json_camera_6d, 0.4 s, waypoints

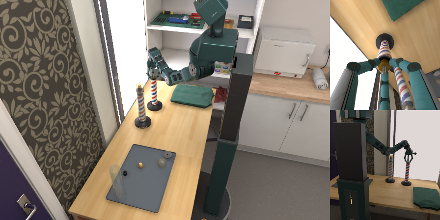R -90 -263 1833, 1 77 64, 20 62 -76, 27, tips 0 -23 153, 18 10 152, -19 11 153. Base. Camera 1271, -1 -77 -64
{"arm": {"position": [-0.090, -0.263, 1.833], "rotation": [0.980, -0.131, 0.148, 0.197, 0.624, -0.756], "gripper": 0.027, "thumb": [0.000, -0.023, 0.153], "index": [0.018, 0.010, 0.152], "middle": [-0.019, 0.011, 0.153]}, "base": [0.000, 0.000, 0.000]}

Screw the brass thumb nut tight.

{"arm": {"position": [-0.090, -0.264, 1.834], "rotation": [0.828, 0.353, -0.436, -0.561, 0.537, -0.630], "gripper": 0.009, "thumb": [0.000, -0.015, 0.149], "index": [0.008, 0.005, 0.147], "middle": [-0.008, 0.004, 0.147]}, "base": [0.000, 0.000, 0.000]}
